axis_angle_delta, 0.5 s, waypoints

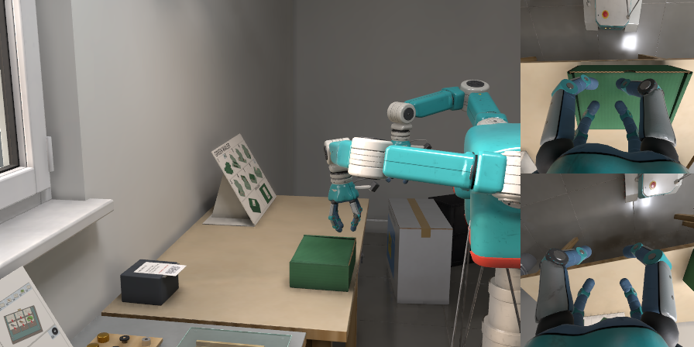R 323 -400 944, 1 0 -100, 81 58 0, 62, tips 0 -38 123, 37 0 123, 0 38 123, -38 0 123. L 445 -28 882, -12 -1 -99, -72 68 9, 38, tips 0 26 123, 26 0 123, 0 -26 123, -26 0 123. Base. Camera 234 1715 1410, 25 -94 -21, -97 -25 -1

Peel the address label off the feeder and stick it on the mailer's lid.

right position: 0.3 0.0 -0.1; rotation: 0.54 0.15 -0.83 0.9; thumb: 0.0 0.0 0.0; index: 0.0 0.0 0.0; middle: 0.0 0.0 0.0; ring: 0.0 0.0 0.0
left position: 0.2 0.0 -0.1; rotation: 0.19 -0.82 0.54 0.8; gripper: 3.8; thumb: 0.0 0.0 0.0; index: 0.0 0.0 0.0; middle: 0.0 0.0 0.0; ring: 0.0 0.0 0.0
base: 7.1 0.0 0.0
